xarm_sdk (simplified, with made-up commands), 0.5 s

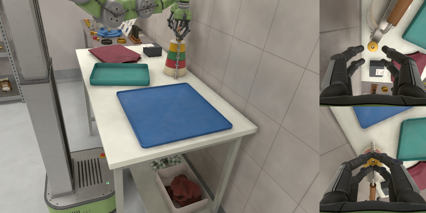R 630 59 262, 0 0 -100, -96 29 0, 0, tips 19 -8 146, 18 5 146, -18 7 147, -18 -5 146. L 688 253 264, -1 0 -100, -99 -13 1, 40, tips 19 28 147, 18 -28 147, -18 -28 147, -18 28 146. Base. Camera 73 -1109 602, 31 79 -53, 94 -33 6
right.set_servo_cartesian([630.3, 59.2, 262.2, 179.8, -0.3, -106.7])
right.set_gripper_position(0)
right.move_thumb(18.7, -7.6, 146.1)
right.move_index(18.4, 5.0, 145.9)
right.move_middle(-18.4, 7.3, 147.1)
right.move_ring(-18.4, -5.1, 145.8)
left.set_servo_cartesian([687.7, 252.7, 263.9, 179.7, 0.2, -82.7])
left.set_gripper_position(271)
left.move_thumb(18.8, 28.1, 146.9)
left.move_index(18.4, -28.1, 146.6)
left.move_middle(-18.4, -27.8, 146.9)
left.move_ring(-18.4, 28.0, 146.5)
base.move(0.0, 0.0, 0.0)

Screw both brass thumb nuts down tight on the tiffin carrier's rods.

right.set_servo_cartesian([629.1, 60.5, 252.4, 179.8, -0.3, -106.7])
right.move_thumb(18.7, -5.4, 145.0)
right.move_index(18.4, 1.9, 144.0)
right.move_middle(-18.4, 2.3, 144.1)
right.move_ring(-18.4, -1.6, 144.3)
left.set_servo_cartesian([688.8, 252.1, 252.2, 179.8, 0.2, -83.1])
left.set_gripper_position(273)
left.move_thumb(18.8, 28.2, 146.9)
left.move_index(18.4, -28.0, 146.2)
left.move_middle(-18.4, -27.9, 146.8)
left.move_ring(-18.4, 27.6, 147.1)
base.move(0.0, 0.1, 0.0)
